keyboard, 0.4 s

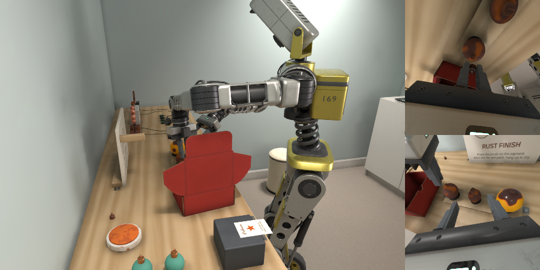R -42 463 1153, -67 53 -52, -61 0 79, 64. L -76 474 1002, 11 98 -17, 85 0 53, 16. Base. Camera 585, 0 36 93, 100 1 0

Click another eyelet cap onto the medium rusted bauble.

L> a7 f7 w10 x16
